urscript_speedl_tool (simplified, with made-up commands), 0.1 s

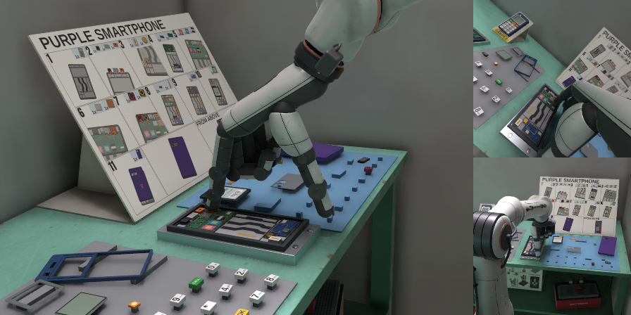R 25 296 727, 5 100 -1, -94 5 35, 99, tips 21 -16 175, 21 147 177, 9 62 105, -14 57 94, -31 56 85. Base. Camera 1098, -2 30 95, 100 5 0

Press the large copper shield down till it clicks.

speedl(in_tool([0.004, -0.008, 0.046, 0.09, -0.08, 0.00]), a=5)
rq_move(68)
set_thumb([0.000, 0.000, 0.000])
set_index([0.000, 0.000, 0.000])
set_middle([0.000, 0.000, 0.000])
set_ring([0.000, 0.000, 0.000])
set_little([0.000, 0.000, 0.000])
set_base([0.000, 0.000, 0.00])
